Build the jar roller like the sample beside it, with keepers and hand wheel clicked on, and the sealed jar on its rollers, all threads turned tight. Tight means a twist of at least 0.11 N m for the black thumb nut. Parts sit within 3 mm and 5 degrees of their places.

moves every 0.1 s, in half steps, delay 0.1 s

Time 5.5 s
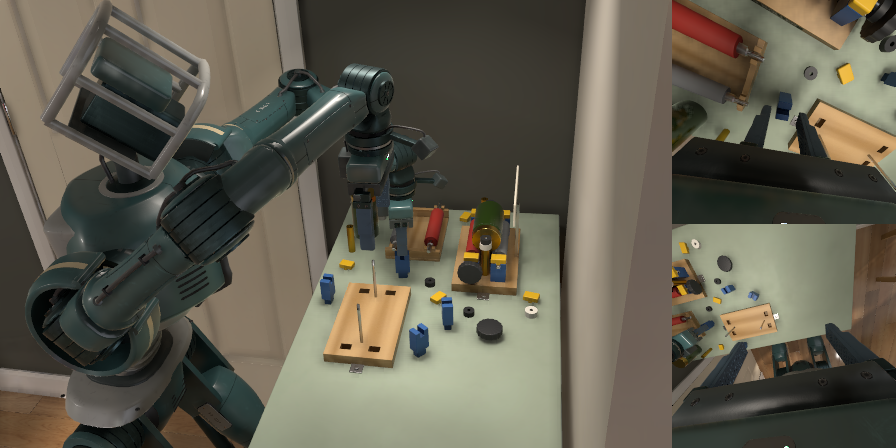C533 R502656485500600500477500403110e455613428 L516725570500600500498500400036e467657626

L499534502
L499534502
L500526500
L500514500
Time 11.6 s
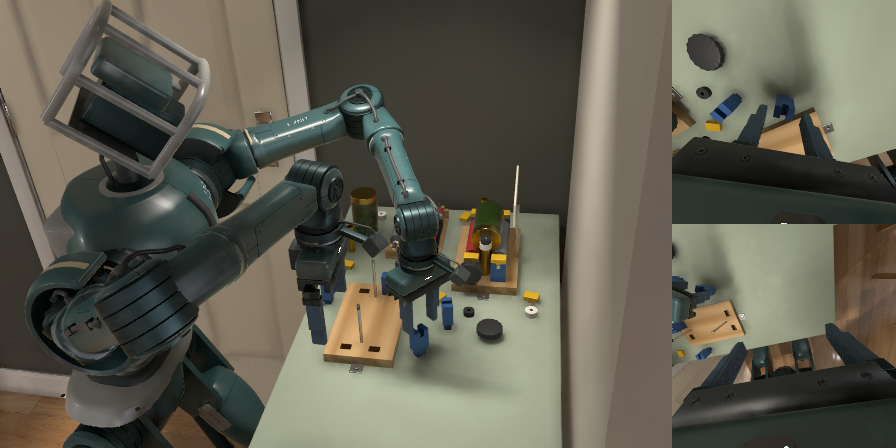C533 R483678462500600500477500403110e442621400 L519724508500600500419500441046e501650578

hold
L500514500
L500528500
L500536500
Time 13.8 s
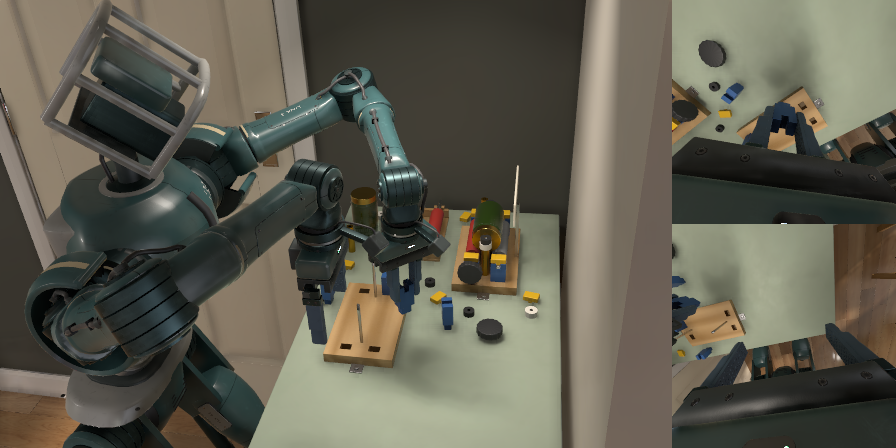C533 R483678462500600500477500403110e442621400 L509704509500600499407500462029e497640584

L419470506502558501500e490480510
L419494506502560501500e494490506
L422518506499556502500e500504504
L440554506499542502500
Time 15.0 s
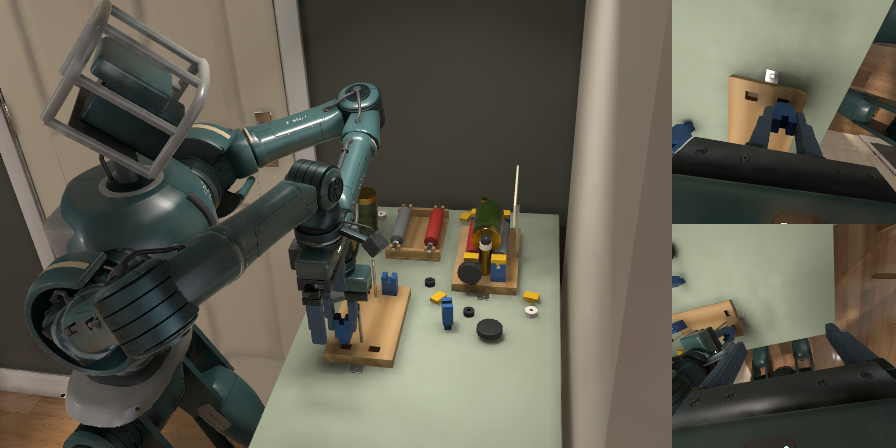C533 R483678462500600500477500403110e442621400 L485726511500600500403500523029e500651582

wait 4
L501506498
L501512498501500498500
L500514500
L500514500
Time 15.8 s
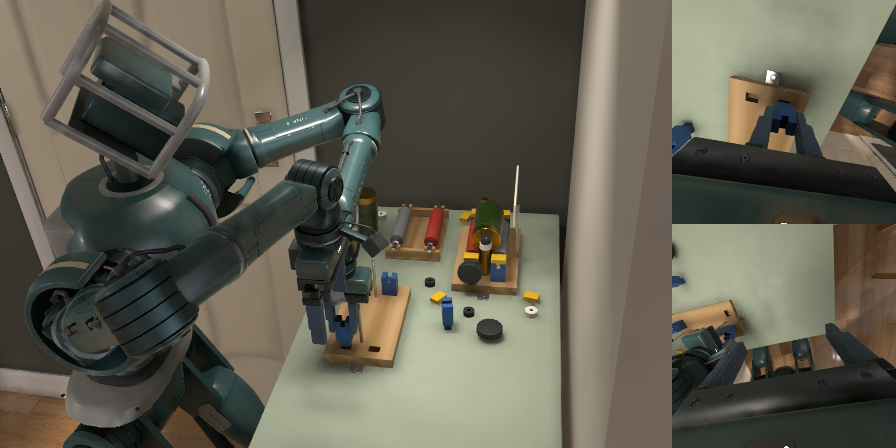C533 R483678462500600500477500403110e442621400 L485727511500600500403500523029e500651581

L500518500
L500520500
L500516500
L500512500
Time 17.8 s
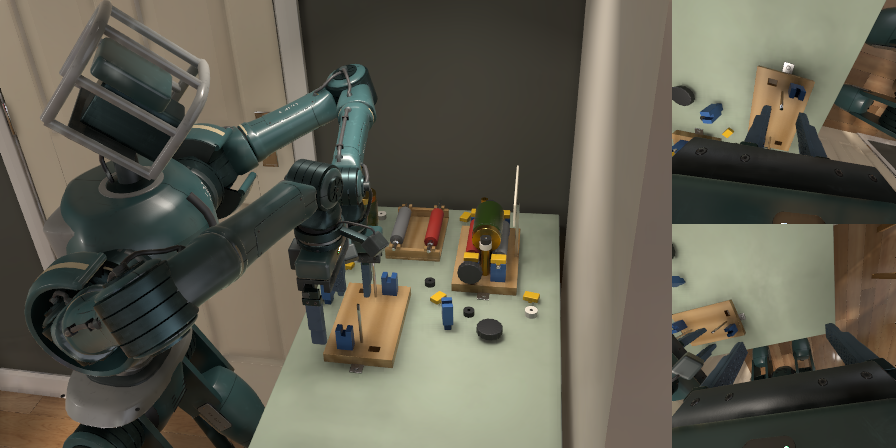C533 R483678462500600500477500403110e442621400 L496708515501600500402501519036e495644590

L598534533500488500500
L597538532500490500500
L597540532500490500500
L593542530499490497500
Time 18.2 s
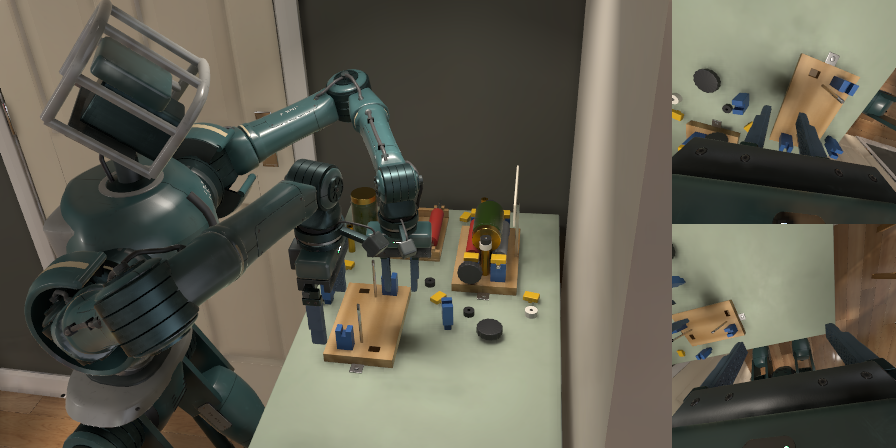C533 R483678462500600500477500403110e442621400 L515713521499600500401499512036e495648593

L583544527499490497500e507520490
L559538518501492498500
L532530508
L512518502
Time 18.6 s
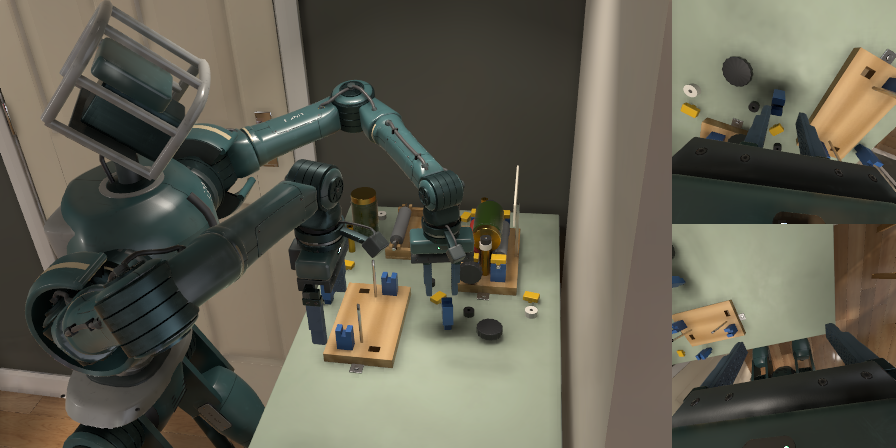C533 R483678462500600500477500403110e442621400 L533723527500600500400500504036e497654591

hold
hold
hold
hold
L501514498
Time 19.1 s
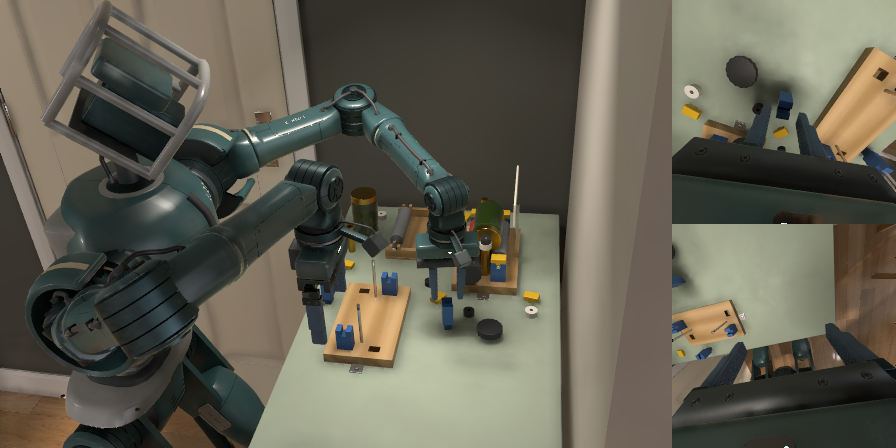C533 R483678462500600500477500403110e442621400 L534724527500600500400500504036e497654591

L499528497500498500500
L499536497
L500534500
L500526500
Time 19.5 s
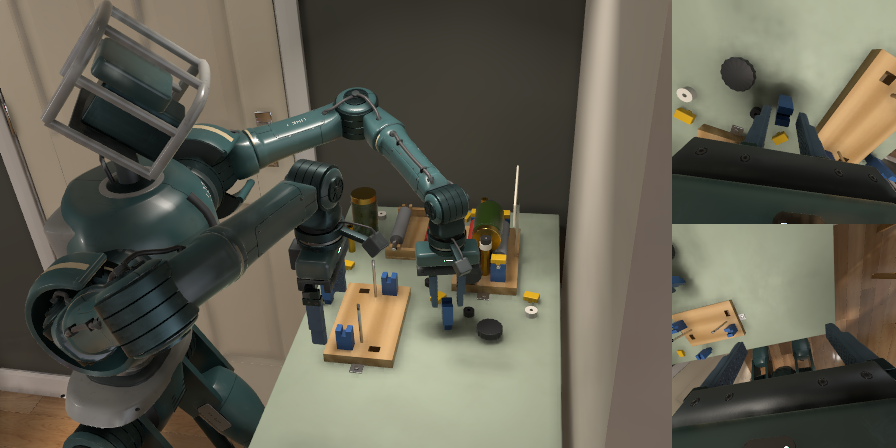C533 R483678462500600500477500403110e442621400 L534730526500600500400500503036e498657590

L500516500500500500464
L500506500
hold
hold
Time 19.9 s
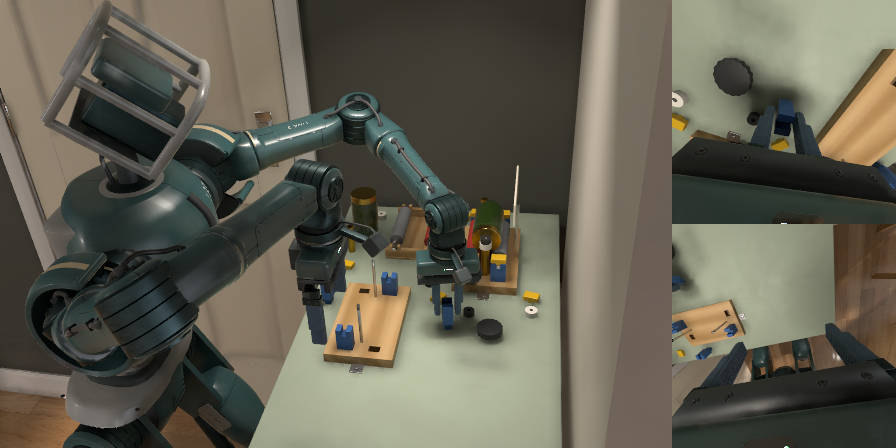C533 R483678462500600500477500403110e442621400 L534733526500600500400500503023e498658589

hold
hold
L500498500
L499484502
L496466503500496500500
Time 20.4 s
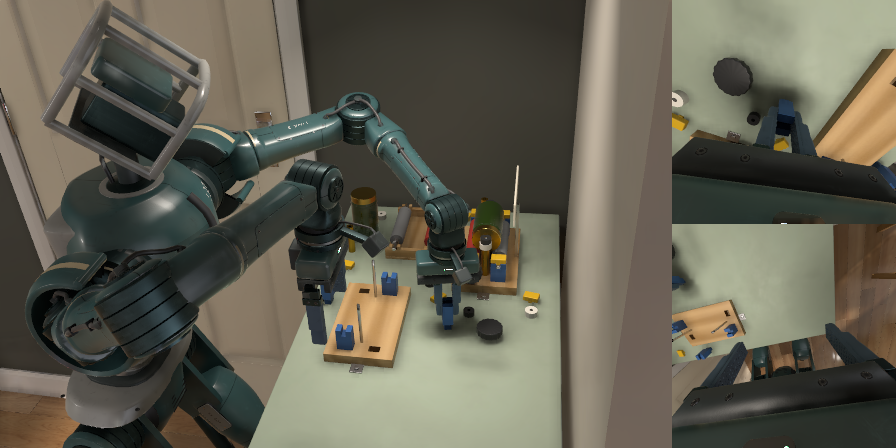C533 R483678462500600500477500403110e442621400 L534732526500600500400500503019e498658590

L485440510500484500500e488470523
L472422519499472502500e480460533
L457420529499458502500e472460544
L446430537502446501500e465468552
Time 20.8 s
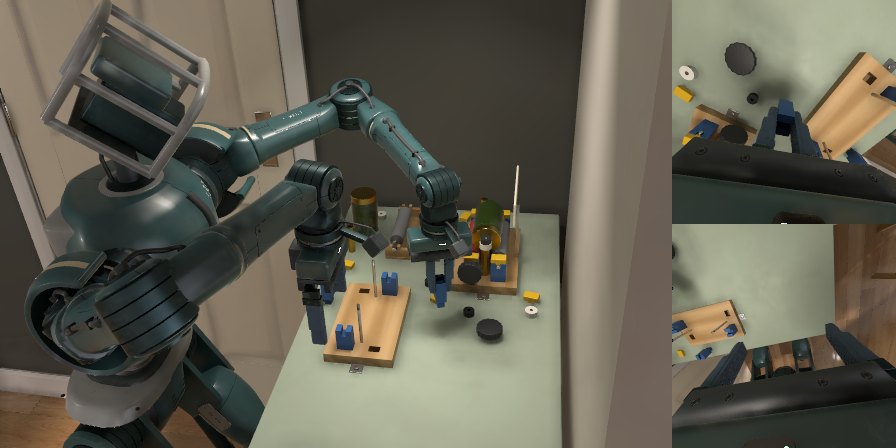C533 R483678462500600500477500403110e442621400 L528717530500600500401500483019e494651597

L441440541502440501500e462474554
L439452542502440501500e460480553
L439456542500440500500e456484551
L439458542499438502500
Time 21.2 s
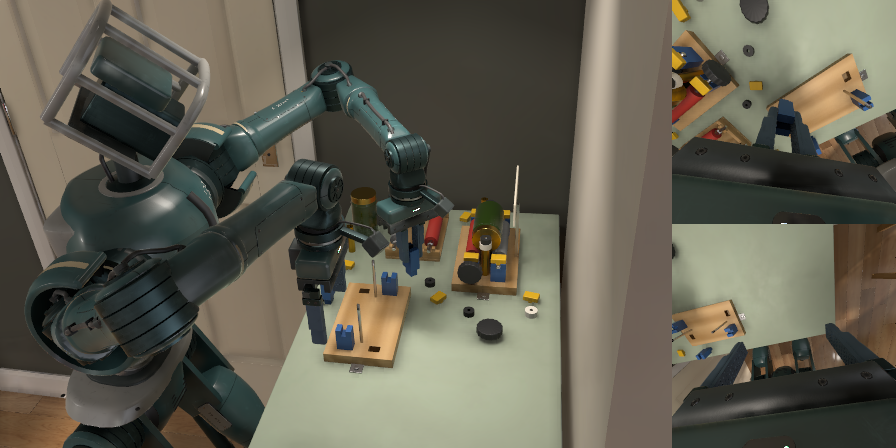C533 R483678462500600500477500403110e442621400 L517707538501600500415500447019e487647606

L441462543501438503500
L441470541502440501500
L440488540502440501500
L442510539501442503500
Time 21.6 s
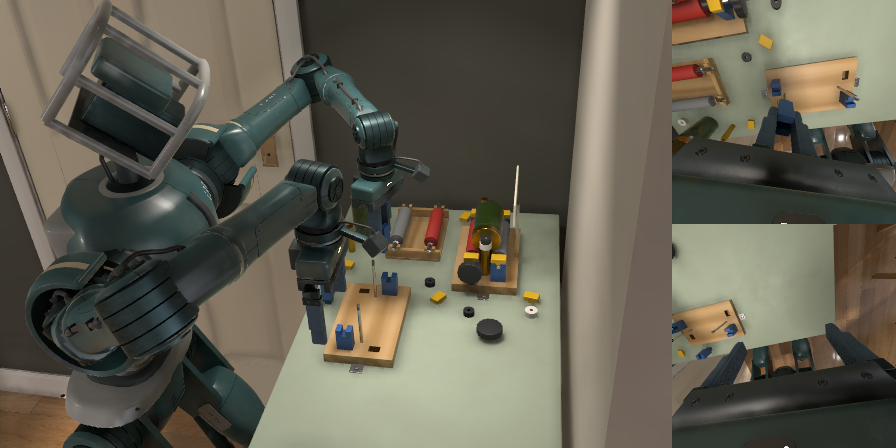C533 R483678462500600501477500403110e442621400 L502699549500600500453500412019e475647619

L455548533499454502500
L471582521500468500500
L484598509502484501500e496524507
R501500498 L495596502
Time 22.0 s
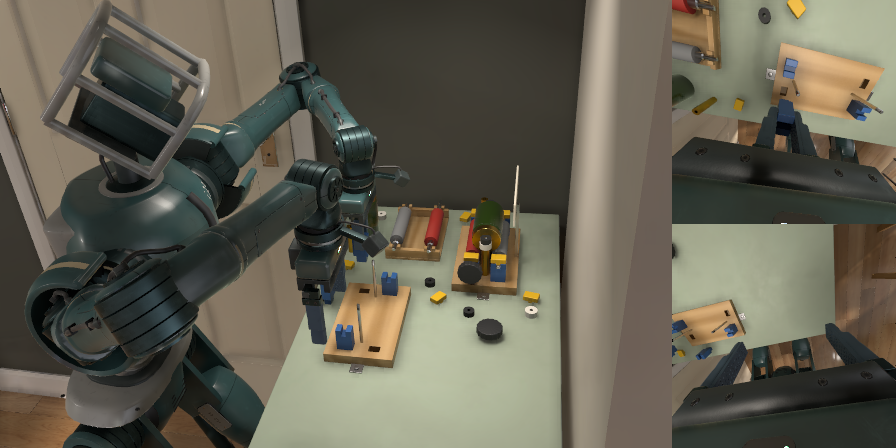C533 R483678462500600500477500403110e442621400 L495715554499600500477500403019e470653624

L500574500
L500548500
L500522500
hold
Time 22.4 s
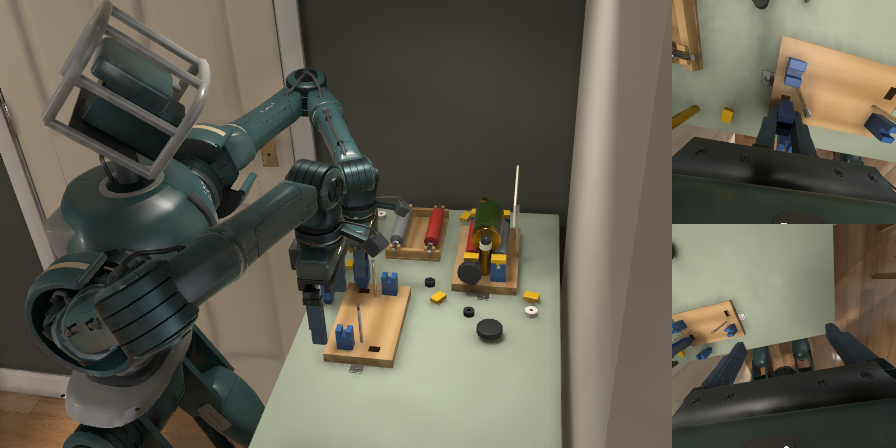C533 R483678462500600500477500403110e442621400 L495726554499600500477500403019e471656623

hold
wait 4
L501504498499500497500
L503510499
L503514499
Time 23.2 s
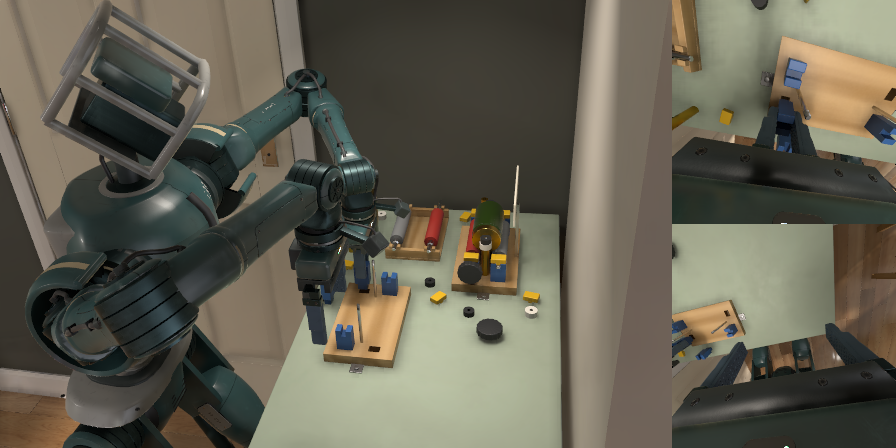C533 R483678462500600500477500403110e442621400 L495727553500600500477500403019e471656623

L501514498
L500516500
L499518502
L500516500
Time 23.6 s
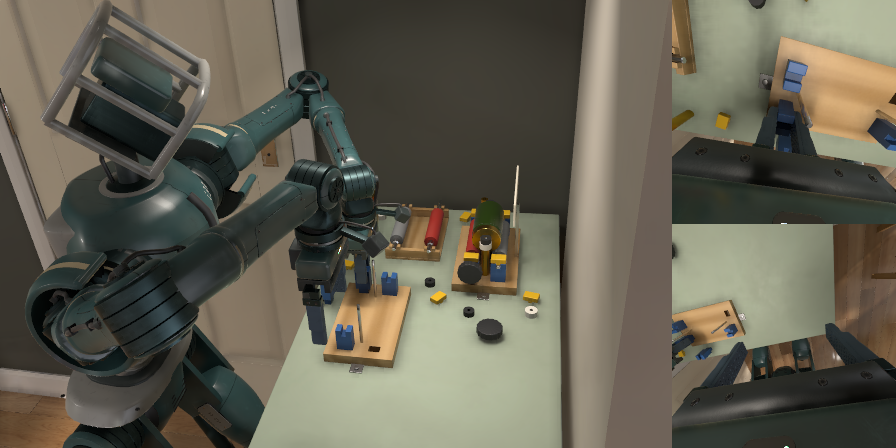C533 R483678462500600500477500403110e442621400 L495730553501600500477500403019e472657623

L500512500
L500506500
L500502500
hold
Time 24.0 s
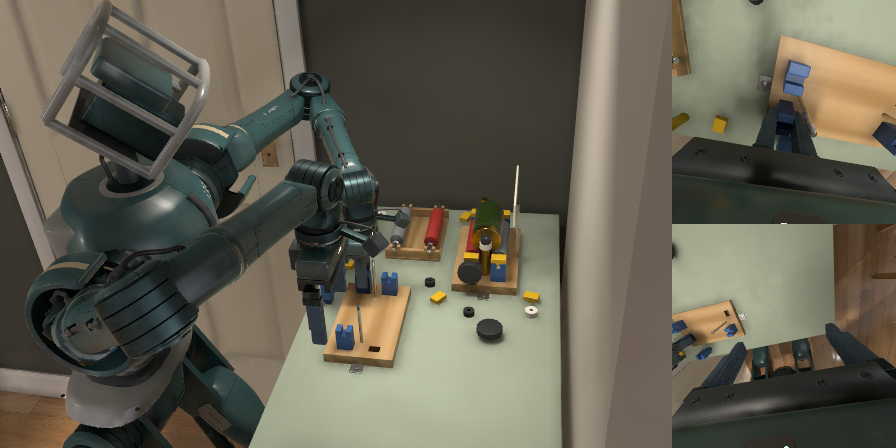C533 R483678462500600500477500403110e442621400 L495732553501600500477500403019e473658623

hold
R498500487 L500502500500500500510
R493500471 L500500500
R487500448e464510465 L500486500
R483500427e450516453 L496468500
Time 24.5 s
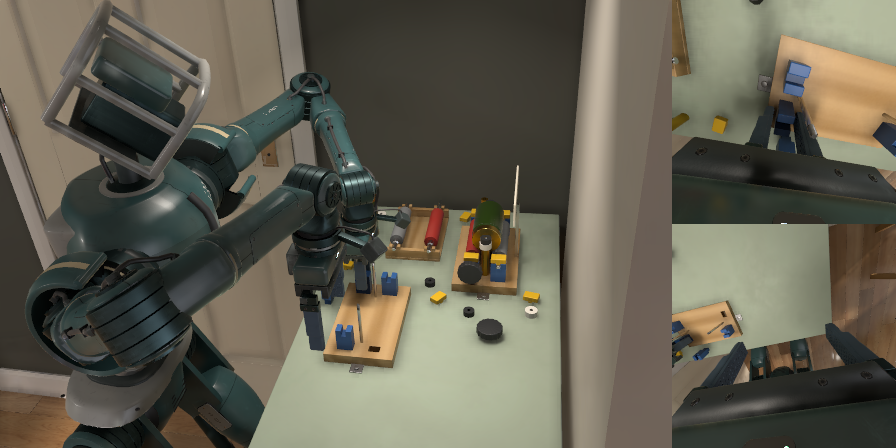C533 R482678458500600500477500403110e440622397 L495732553500600500477500403029e473658622

R478498418e443524449 L483444498502502505500
R479500421 L463434496504504514517
R487500441 L438460496506508522500
R493500462497500501500 L425496496508512527500
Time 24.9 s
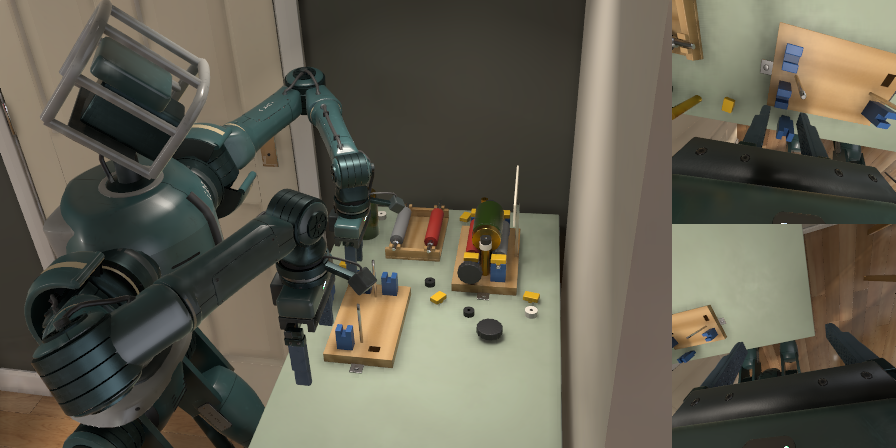C533 R478678441500600501477501403110e429627387 L489721553494600502475500403043e471655623

R496500482 L442518498506510522500
L467522498502504513500e510498494
L487514500
hold
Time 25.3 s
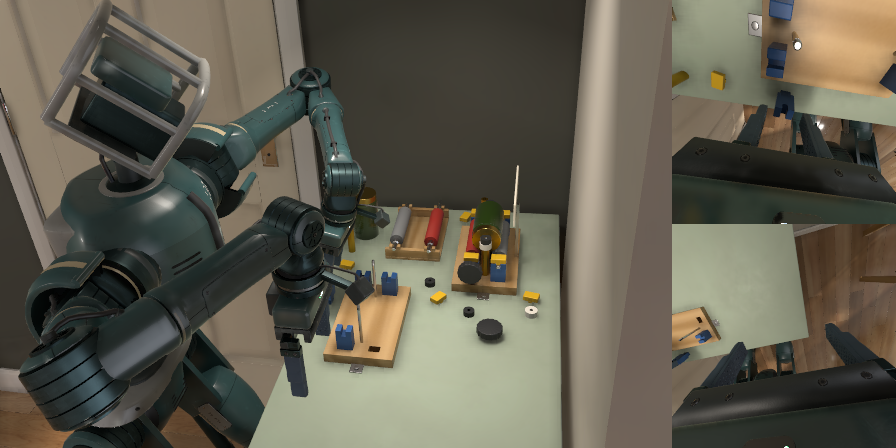C533 R477678438500600500477500403110e425629384 L479724552481598506469500405046e474655621

L500502500
hold
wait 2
L497514501
L496528500
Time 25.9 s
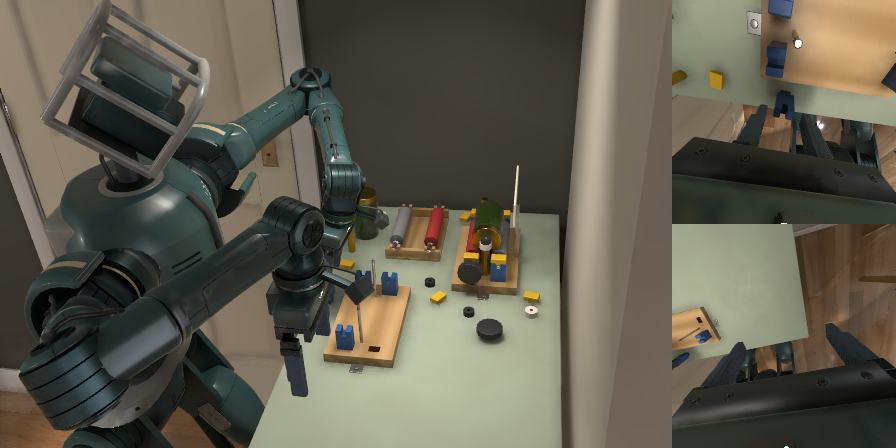C533 R477678438500600500477500403110e426629384 L479724552481598506469500405046e474655621

L495536502
L494534503
L495526502500502500500
L497516501500502500460
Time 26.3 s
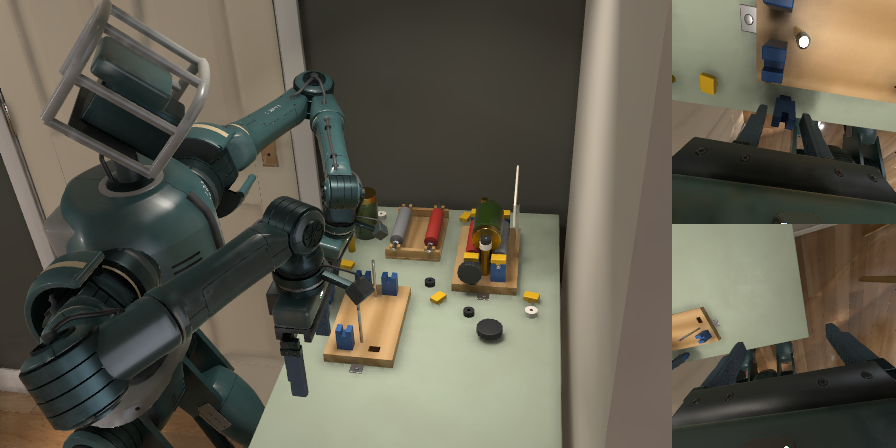C533 R477678438500600500477500403110e426629384 L477731553481598506470500405046e475657621

L500506500500500500460
L500502500500500500460
L500500500500500500466
hold
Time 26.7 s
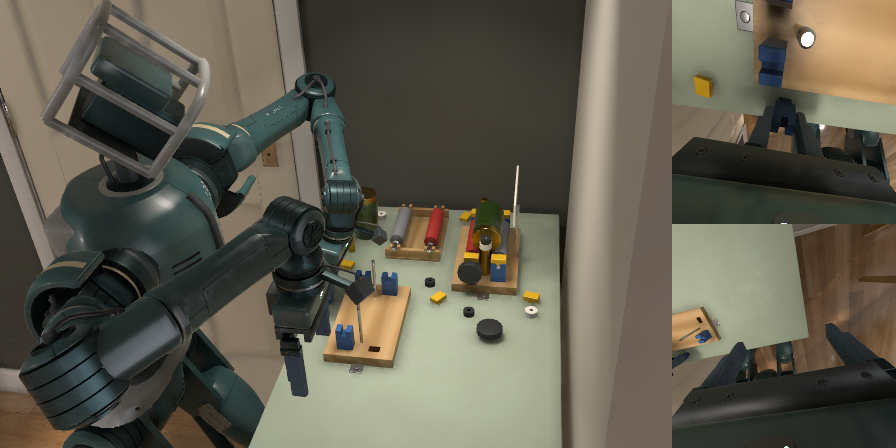C533 R477678438500600500477500403110e426629384 L477733553481598506469500405030e475658620

hold
L500498500
L501484498500502500500
L503464495500506500500
L509440480500518500500
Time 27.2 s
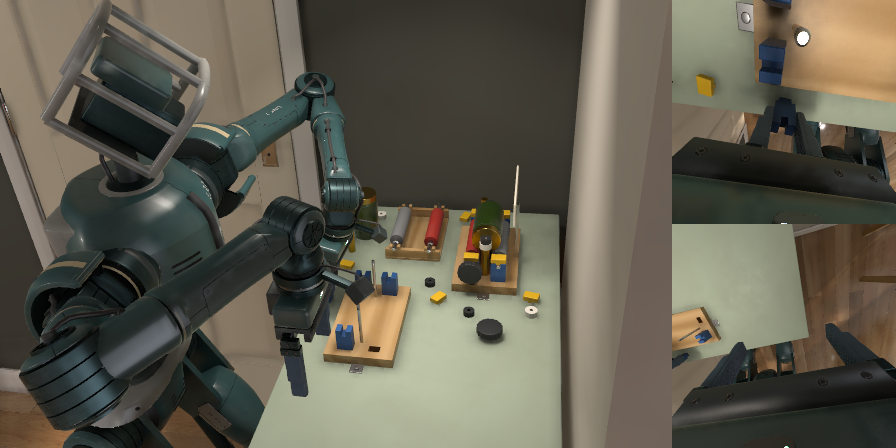C533 R477678438500600500477500403110e426629384 L477729552481598506467500406029e475657620

L517424464500534500500e534456462
L525426450500550500500e548450444
L528436440500558500500e554452429
L530446436500562500500e552458421
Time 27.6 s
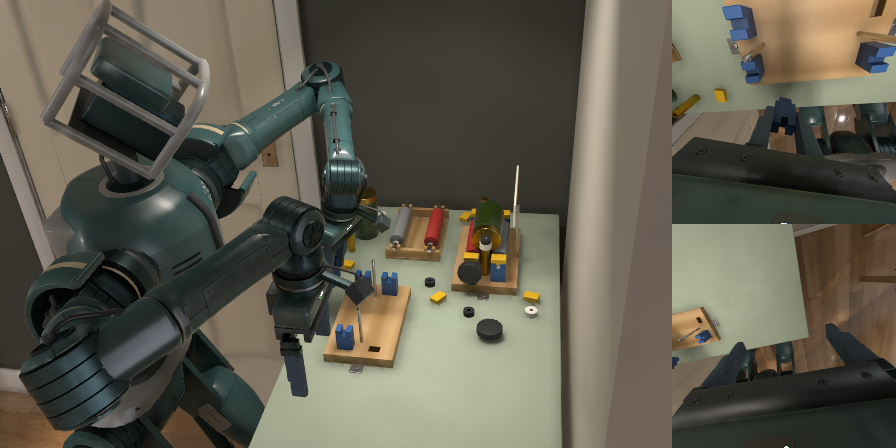C533 R477678438500600500477500403110e426629384 L482714542485598512437500422029e485647609

L531454435500562500500e544464422
L531456435500562500500e538472425
L531456435500564500500e532474428
L531460435499564502500e525476427
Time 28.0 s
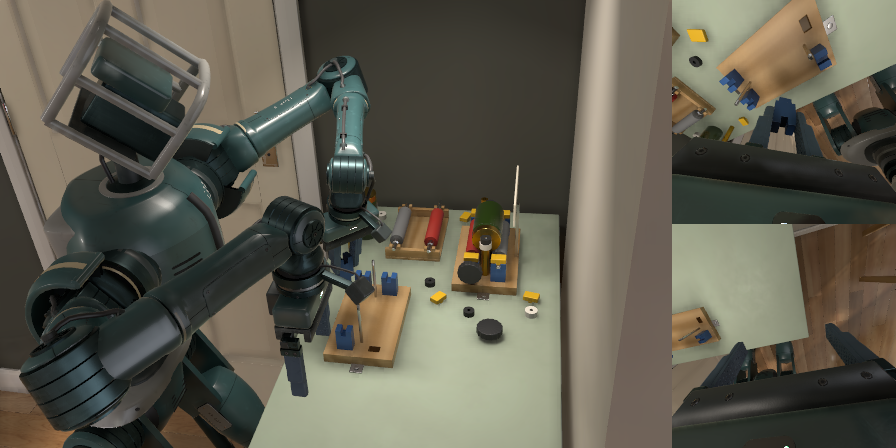C533 R477678438500600500477500403110e426629384 L488705529491598518411500454029e492641596

L533464434498562499500
L533478434498562499500
L530502436500560500500
L524544447500550500500
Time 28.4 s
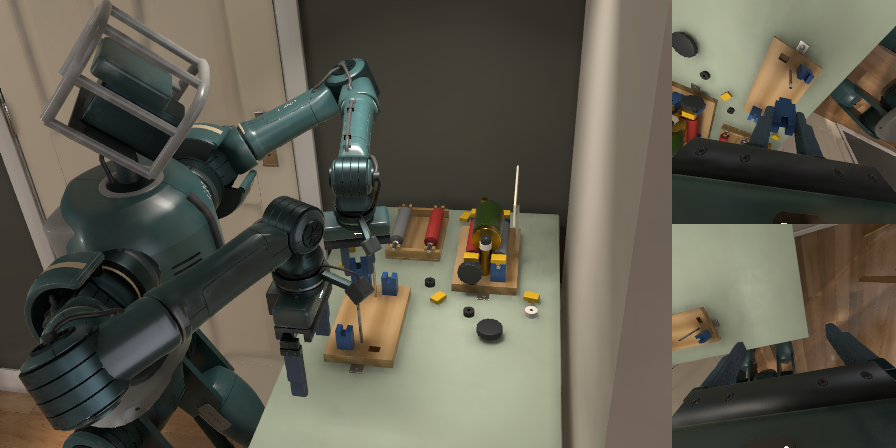C533 R477678438500600500477500403110e426629384 L495699513501598520400500506029e498638577

L518580462498536499500e519536460
L509600482498520499500e516544475
L503602495e514548487
L498580499
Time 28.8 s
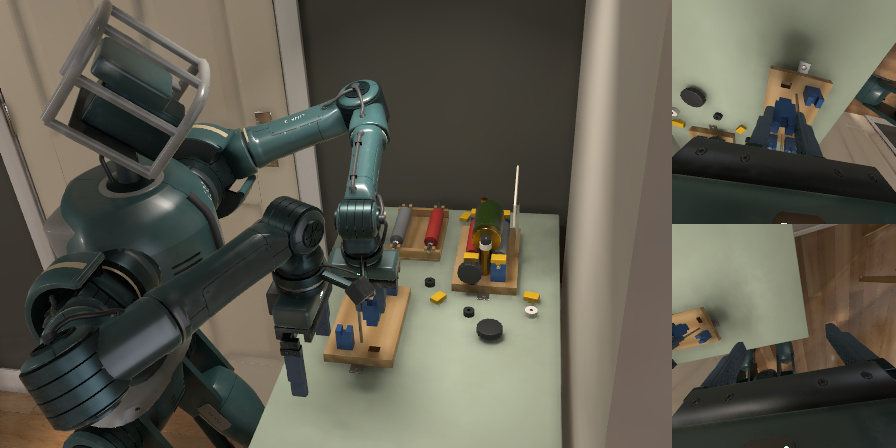C533 R477678438500600500477500403110e426629384 L498716508504598520403500523029e501645571

L500550500
L500524500
hold
hold
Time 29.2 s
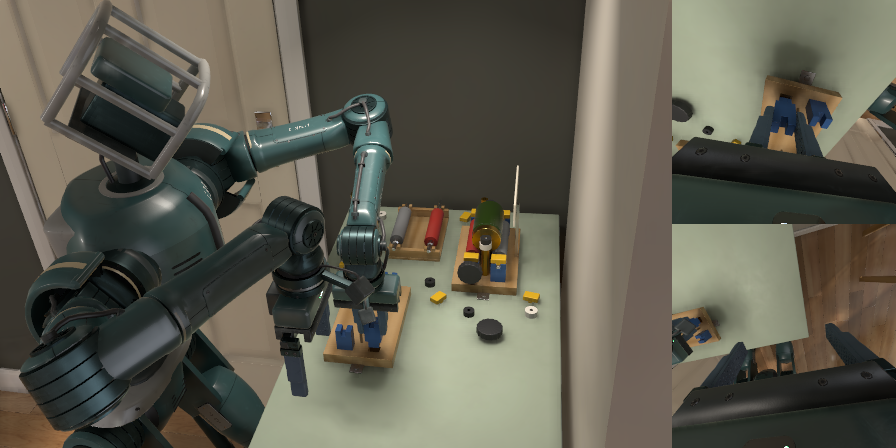C533 R477678438500600500477500403110e426629384 L498726508505598519403500523029e503651569

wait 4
L499506502
L497510501
L498514499
L500514500
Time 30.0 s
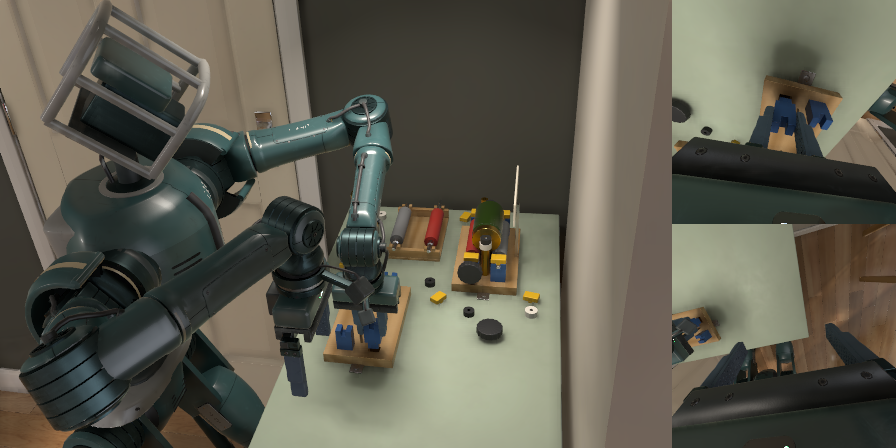C533 R477678438500600500477500403110e426629384 L498727508505598519403500523029e503652569

L500516500
L500518500
L500516500
L500512500
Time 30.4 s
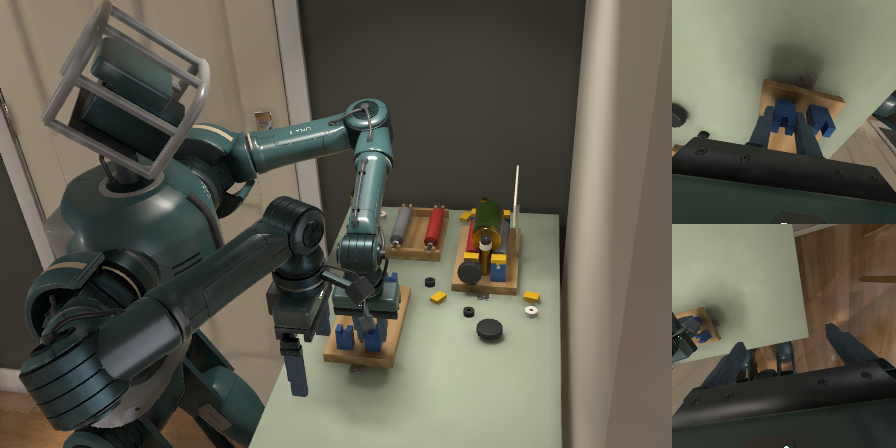C533 R477678438500600500477500403110e426629384 L498731508505598519403500523029e503655569

L500508500
hold
hold
L500502500498500499510
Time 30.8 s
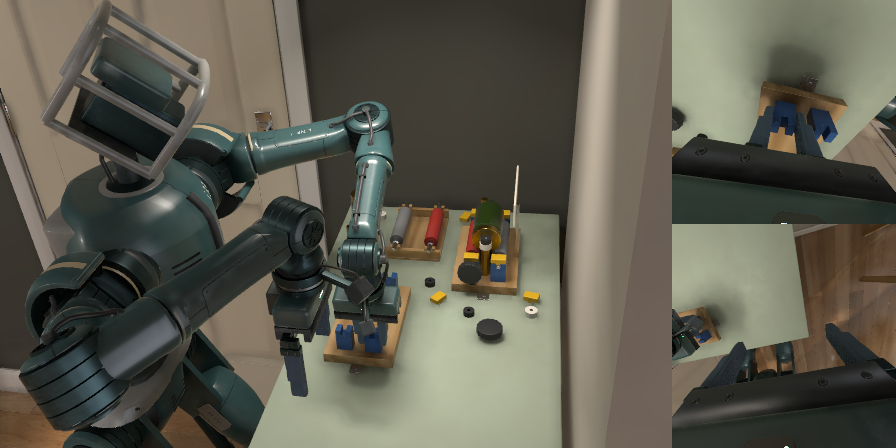C533 R477678438500600500477500403110e426629384 L498732508505598519403500523029e503655569

hold
hold
hold
L500490500
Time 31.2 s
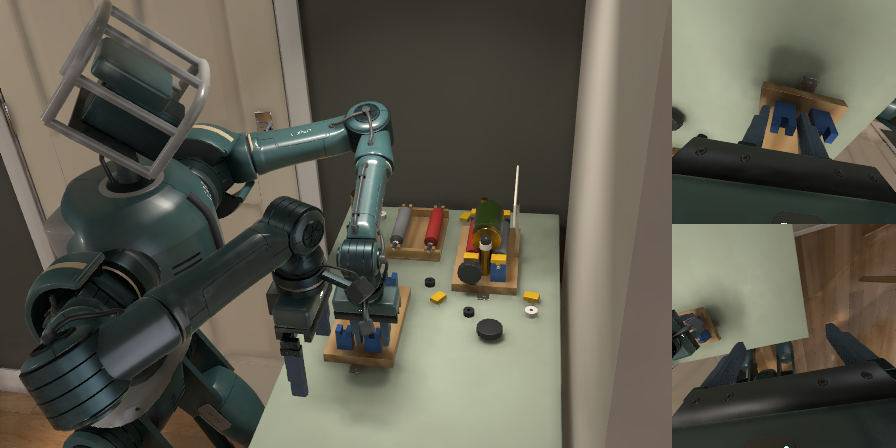C533 R477678438500600500477500403110e426629384 L498732508505598519403501523039e503655569

L500476500
L500450500
L502422501e491452509
L503410511499490502507
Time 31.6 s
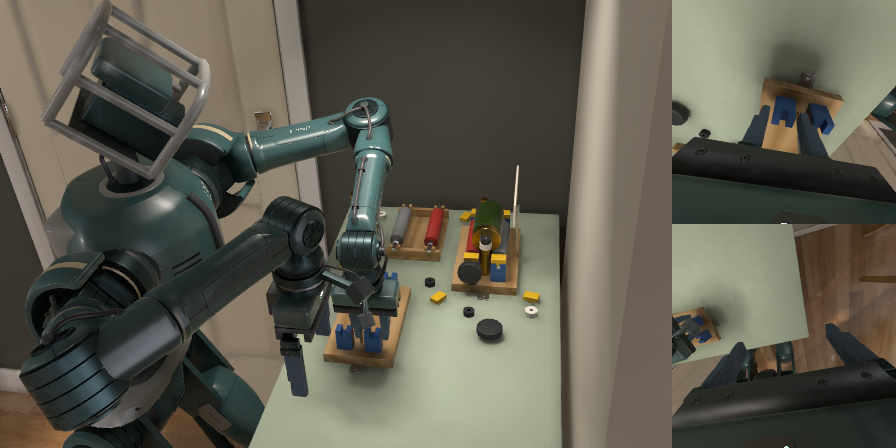C533 R477678438500600500477500403110e426629384 L498724508505598518403501523039e502649571

L510412528499474502500
L517436545499460502500
L520468556497448501500
L521494562498442499500
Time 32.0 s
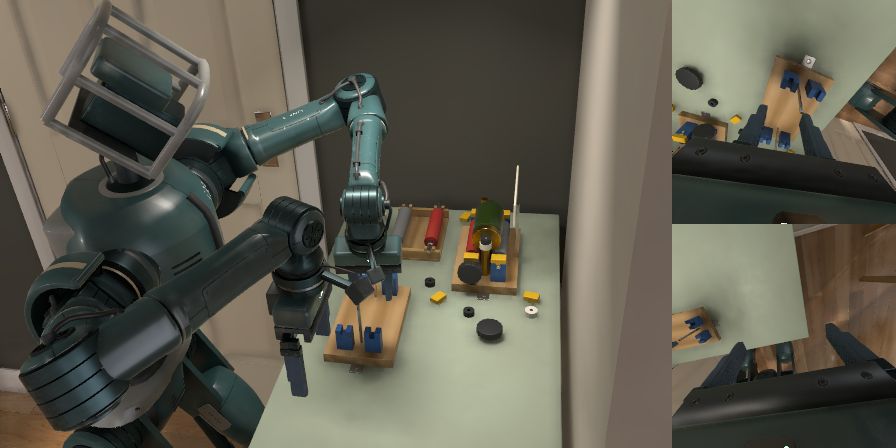C533 R477678438500600500477500403110e426629384 L500709514501598518400500506046e499643578

L525508563498440499500
L523512562498440499500e476506562
L523514562496440498500
L523514562496440498500
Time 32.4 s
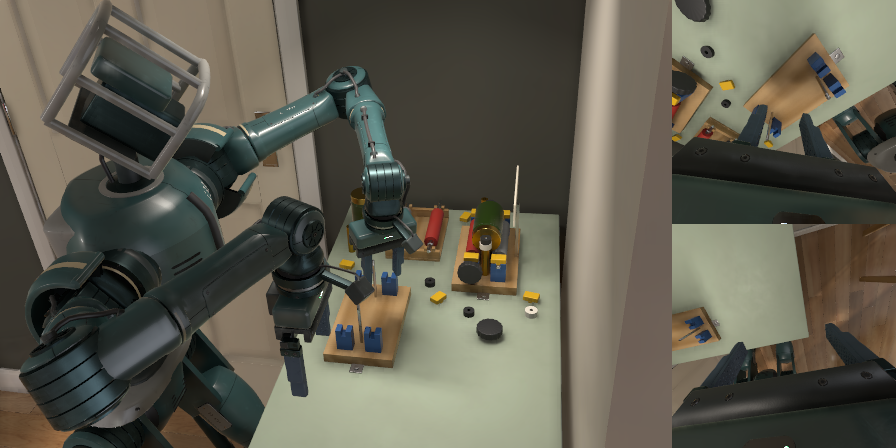C533 R477678438500600500477500403110e426629384 L505709527494599515408500461046e495645593

L523514562498440499500
L525514563499440497500
L526514562499440497500
L526514562497440496500e463510548
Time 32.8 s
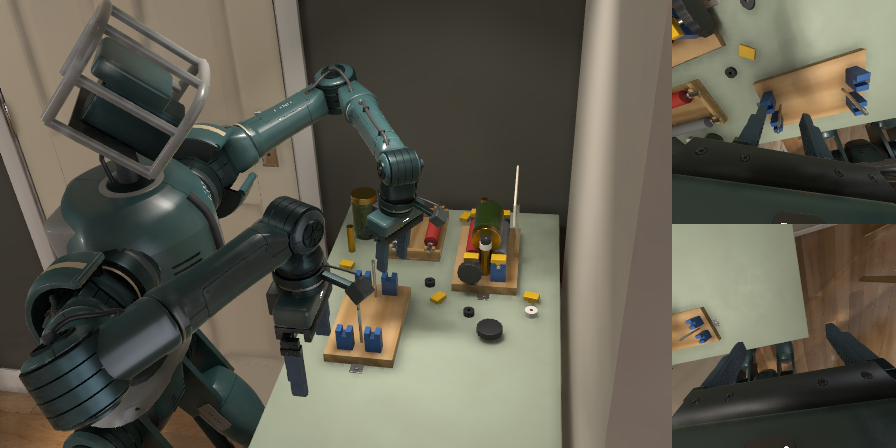C533 R477678438500600500477500403110e426629384 L511713543490599508439500421046e486650608

L526514562497442496500
L525512563500442496500
L525514563502440496500
L526514562500440496500
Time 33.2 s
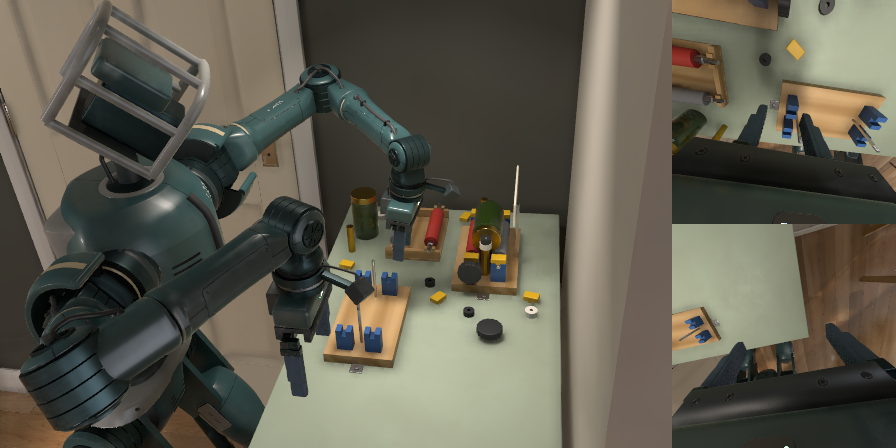C533 R477678438500600500477500403110e426629384 L515715555490599502474500403046e479652616

L526514562500442496500
L528512563502442496500
L528512563502440496500
L527514564502440496500e473506520
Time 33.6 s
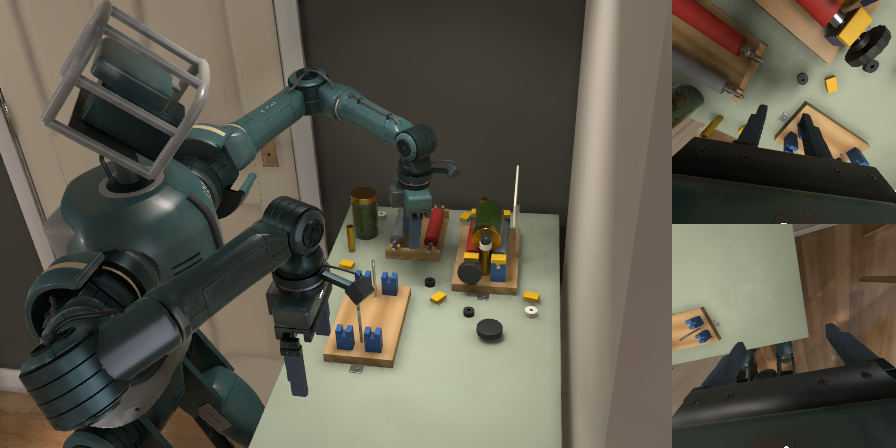C533 R477678438500600500477500403110e426629384 L522718570493600498525500403046e471656623

L527514564502440496500
L527514564502440496500
L527514564504442497500
L527514564505442496500
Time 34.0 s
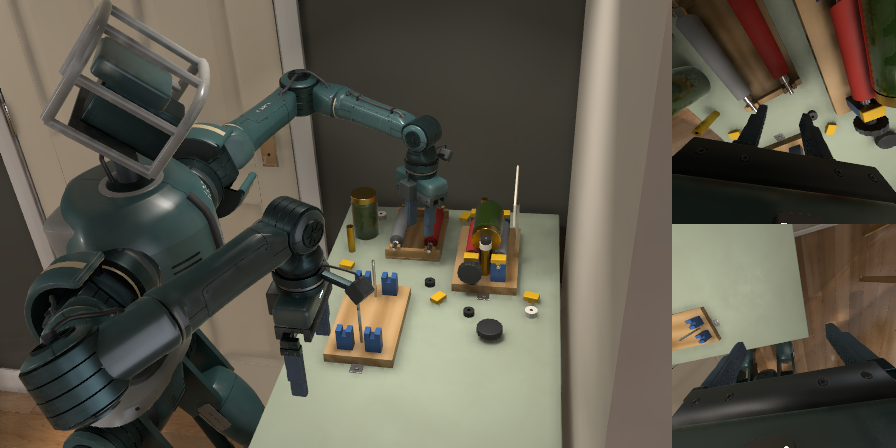C533 R477678438500600500477500403110e426629384 L528722585496600497565500424046e467658627

L527514564505440496500
L526516562504442497500
L523518558503446499500
L517520548503458499500
